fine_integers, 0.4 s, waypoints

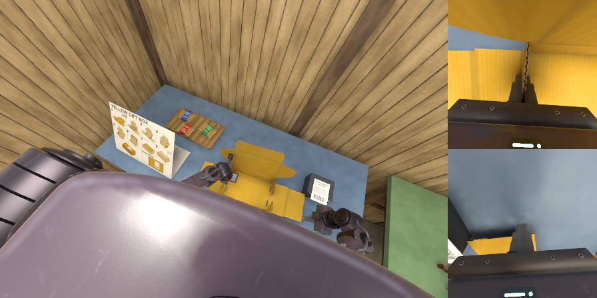R 336 -319 37, 0 26 -97, -100 1 0, 0. L 396 109 17, 25 -6 -97, -2 -100 5, 3. Base. Camera 112 23 878, 45 18 -88, 38 -93 0
33601,-31914,3670,-20685,20952,2793,0,39603,10856,1714,30601,-180,3963,252,0,0,0

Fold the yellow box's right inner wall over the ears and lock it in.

33768,-29684,2670,-20712,20994,2699,0,39334,10889,1100,30203,-223,3729,0,17,6,-2
